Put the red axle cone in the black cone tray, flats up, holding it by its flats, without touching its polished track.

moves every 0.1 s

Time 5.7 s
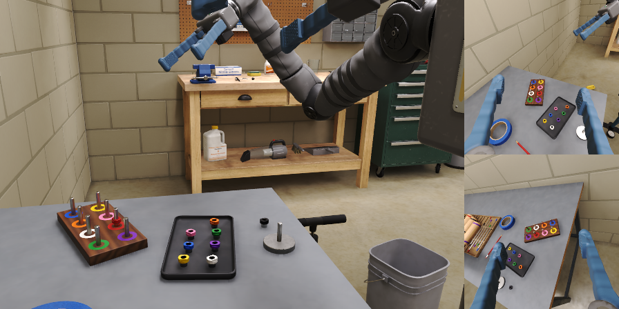C517 R471516472444555437438524575124e559546513 L503499374434536567575527560124e567503254

L500500500500500500460
L494505504500500499460
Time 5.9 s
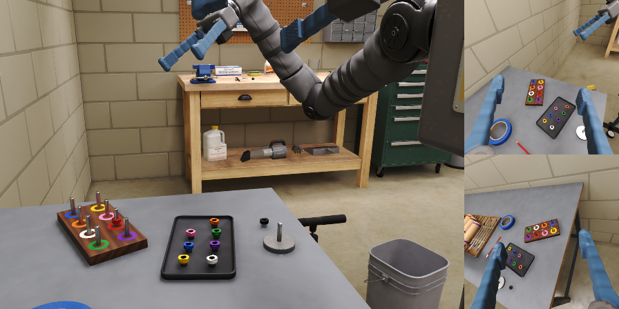C517 R471516472444555437438524575124e559546513 L503499374434536567575527560124e567503254

L486512510499500497460
L475522517498500495500
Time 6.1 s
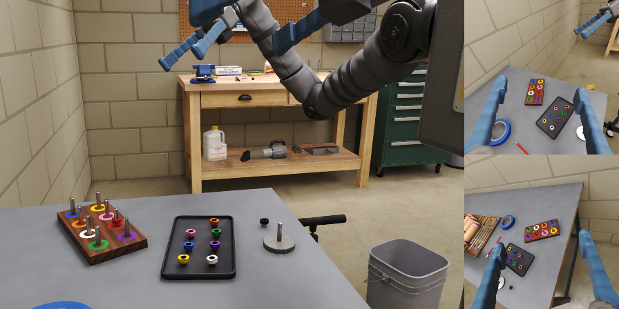C517 R471516472444555437438523575124e559546513 L501502375435537566576526560103e566503255

L466530523497499493460
L461536527497499492460
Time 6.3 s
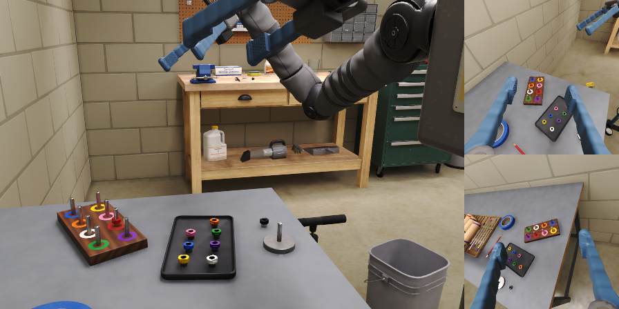C517 R471516472444555437438523575124e559545513 L495506379436541566577524559084e561504259

L458540529497499491460
L457541529497499491460
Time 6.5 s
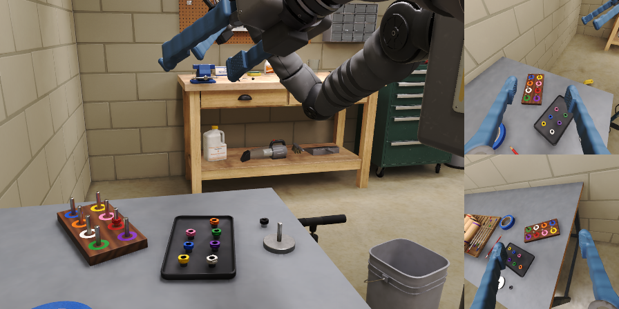C517 R471516472444555437438523575124e559545513 L489513384439545565578521559082e556506264

L457542529497499491460
L457542529497499491460
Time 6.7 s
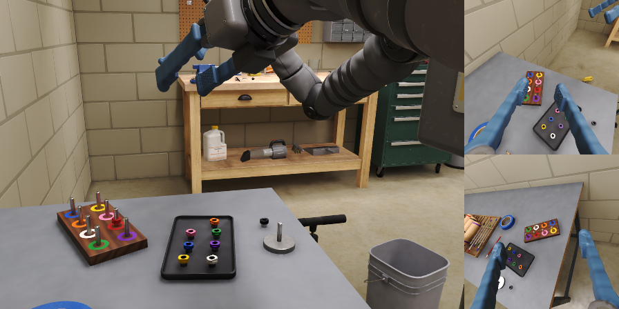C517 R471516472444555437438523575124e559545513 L481520389441549564579518559034e552507270

L458544529497499491478
L459544529497499491500
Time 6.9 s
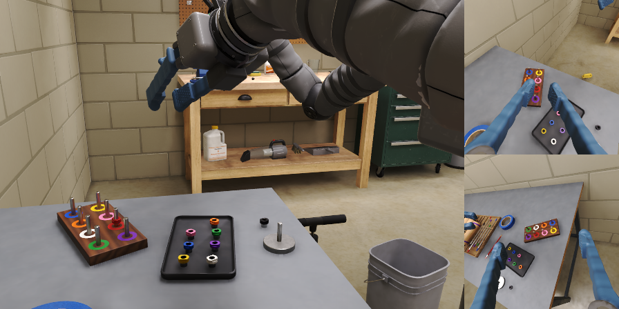C517 R471516472444555437438523575124e559545513 L475527394443554563579515559025e547509277

L460545529497499492500
L460545529497499492500
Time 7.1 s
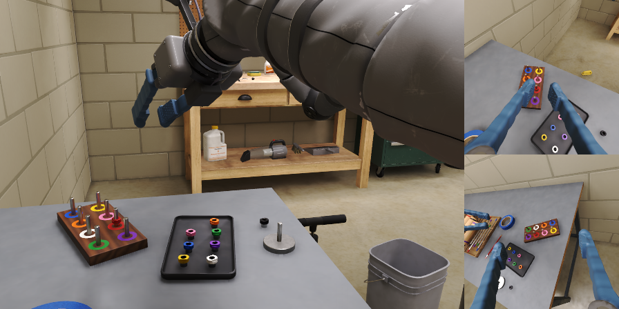C517 R471516472444555437438523575124e559545513 L468534398446558561580512559025e544511284

L461547528497499491500
L462548527497499491500
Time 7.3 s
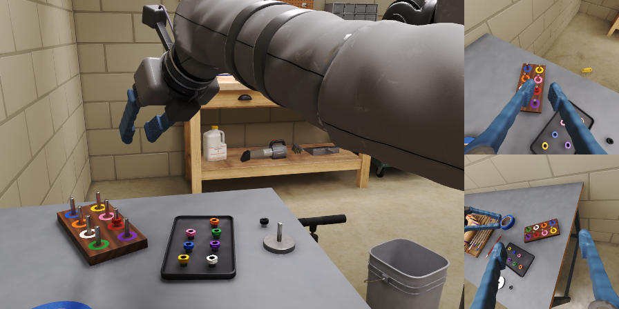C517 R471516472444555437438523575124e559545513 L462542403449561560580509559025e541513292

L464550527497499491500
L467550526496499492500
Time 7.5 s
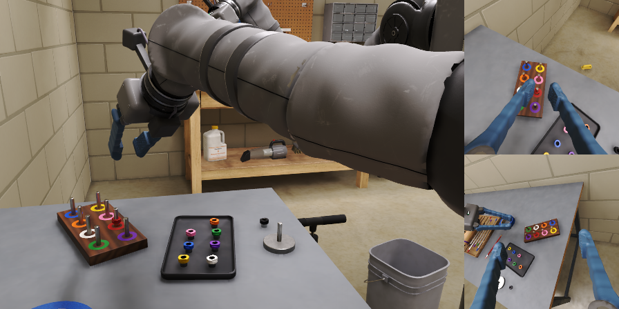C517 R471516472444555437438523575124e559545513 L456550407452565559581506559025e538514301

L470552525496499492500
L476548521497499493500
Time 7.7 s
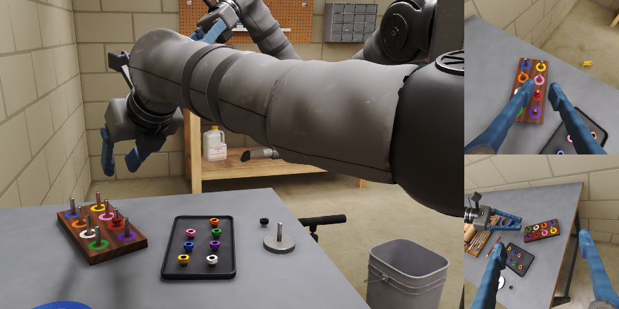C517 R471516472444555437438523575124e559545513 L451558412455569557581503559025e536516310

L482542516498499494500
L489531510499499496500
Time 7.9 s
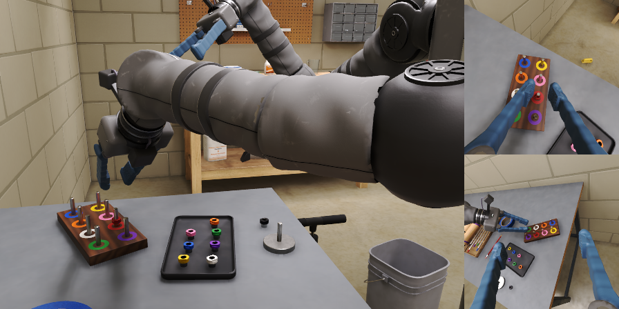C517 R471516472444555437438523575124e559545513 L448565414458571557581501559025e536518318

L493519506499499497500
L497510503
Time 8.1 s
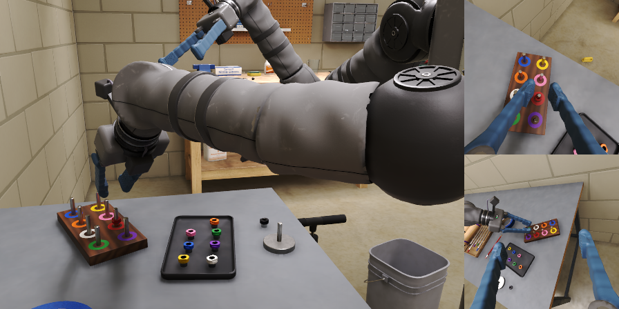C517 R471516472444555437438523575124e559545513 L447568415459572556580500559025e536520321

hold
hold
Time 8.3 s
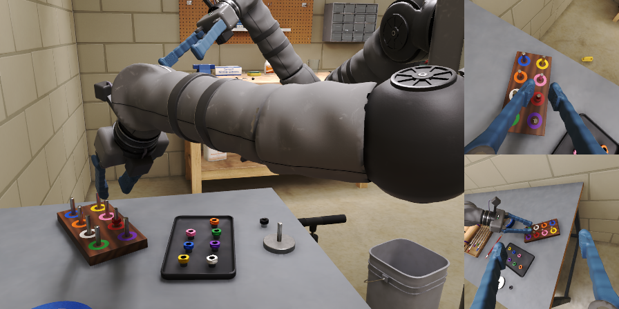C517 R471516472444555437438524575124e559546513 L447568415459572556580500560025e536520323

hold
L500501500
L500510499
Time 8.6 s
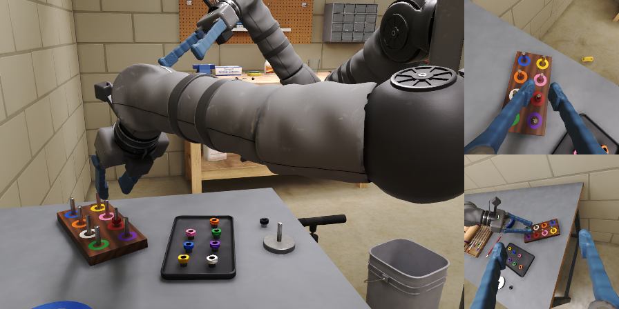C517 R471516472444555437438524575124e559546513 L447569415459572556580500560025e536520323

L500521499
L500529499
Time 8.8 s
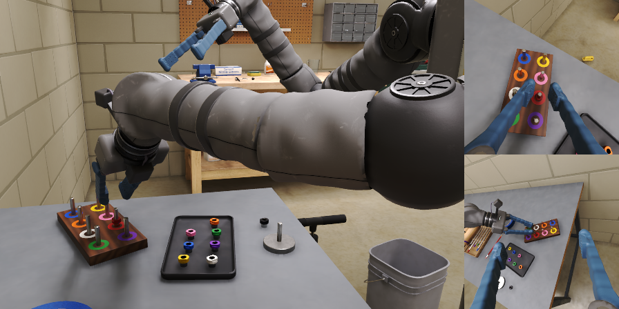C517 R471516472444555437438524575124e559546513 L447572415459572556580500560025e536521323

L500531500
L500527500
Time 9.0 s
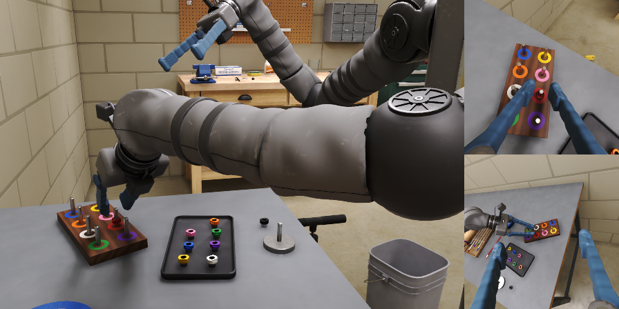C517 R471516472444555437438524575124e559546513 L447577415459572556580500560025e537524324

L501522500
L500514500
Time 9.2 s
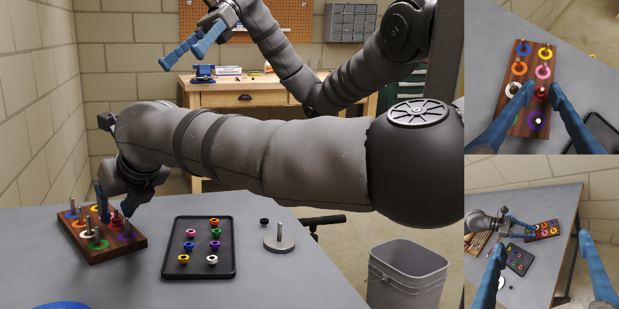C517 R471516472444555437438524575124e559546513 L447581415459572556580500560025e538526325

L500508500
hold
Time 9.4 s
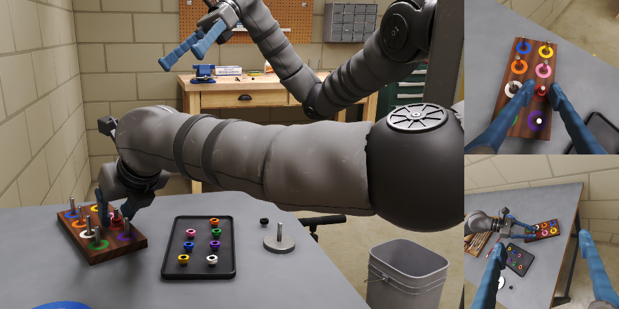C517 R471516472444555437438524575124e559546513 L447582415459572556580500560025e538527325

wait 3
L500500500500500500485
hold
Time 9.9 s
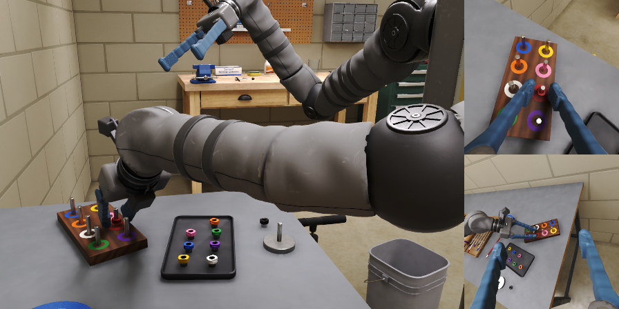C517 R471516472444555437438524575124e559546513 L447582415459572556580500560025e538527325

hold
hold
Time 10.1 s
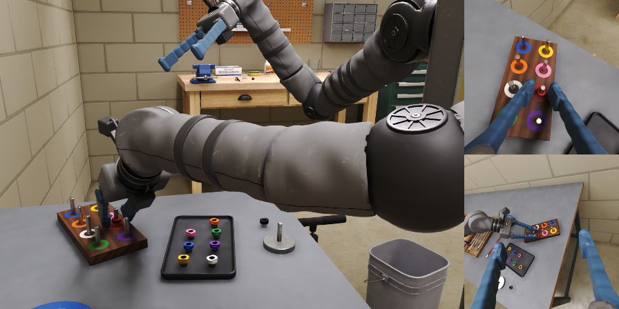C517 R471516472444555437438524575124e559546513 L447582415459572556580500560018e538527325

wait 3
L500500500500500500497
hold
hold
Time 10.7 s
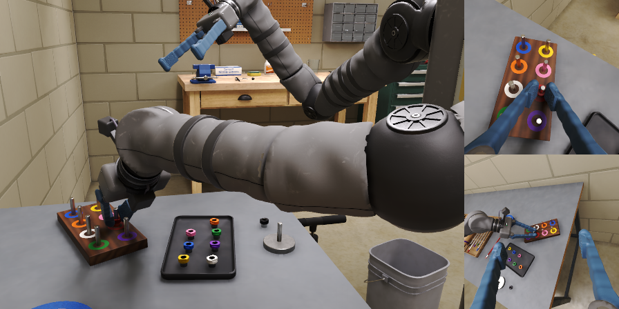C517 R471516472444555437438524575124e559546513 L447582415459572556580500560012e538527325

L500494500
L500487500
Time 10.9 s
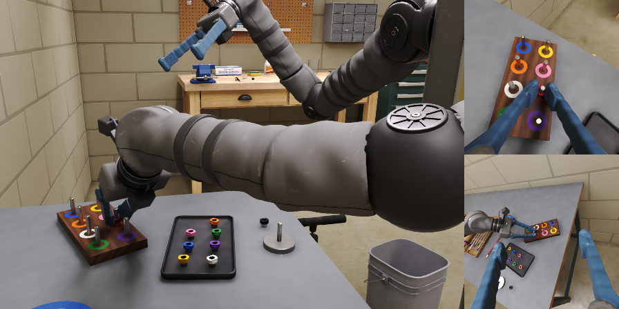C517 R471516472444555437438524575124e559546513 L447581415459572556580500560012e538527325

L500478500
L500473500
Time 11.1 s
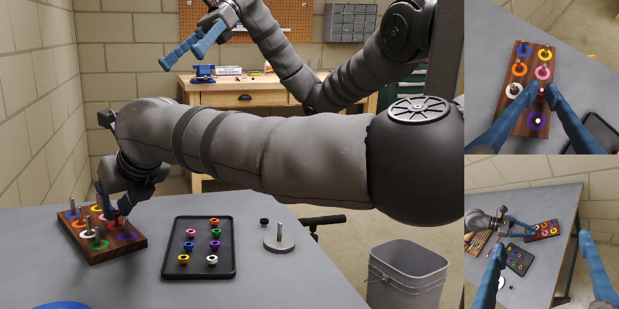C517 R471516472444555437438524575124e559546513 L447578415459572556580500560012e538525324

L500469500
L503469501
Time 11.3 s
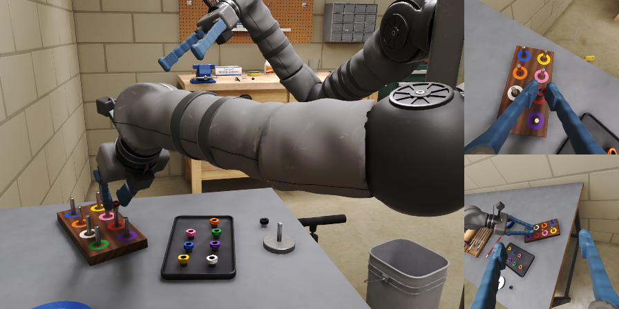C517 R471516472445555437438524575124e559546513 L448573415459572556580500560012e537523323

L513471502
L525475504
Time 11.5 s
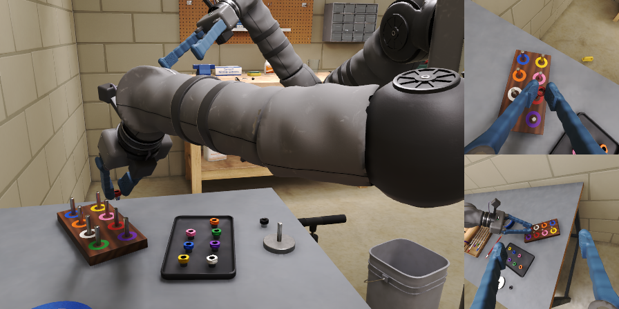C517 R471516472445555437438524575124e559546513 L449568415458572556580500560012e536520321

L542484507
L555494510
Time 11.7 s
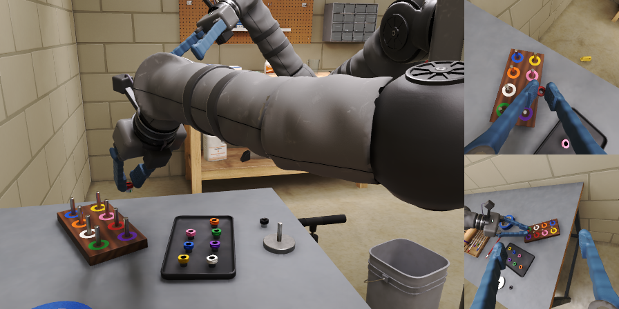C517 R471516472445555437438524575124e559546513 L456565417458572556580500560012e536518317

L562507511
L562518511
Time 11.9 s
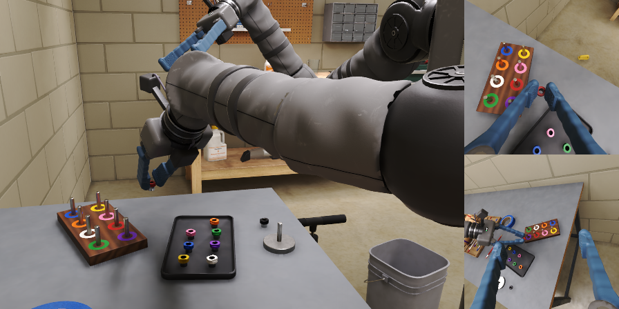C517 R471516472445555437438524575124e559546513 L466566418458572555580500560012e537519312

L553529509
L541534507
